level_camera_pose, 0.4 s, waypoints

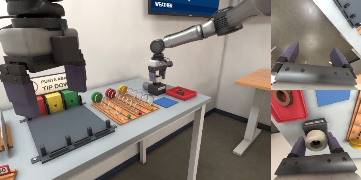R 118 251 891, 0 100 0, -77 0 -64, 64. L -135 97 254, 0 100 0, 35 0 93, 94. Base. Camera 343, -1 34 94, 100 2 0
R530563473500600500423500436064 L466524314500600500535500593094 B500500500

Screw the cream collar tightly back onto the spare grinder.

R530563473500600500508500400064
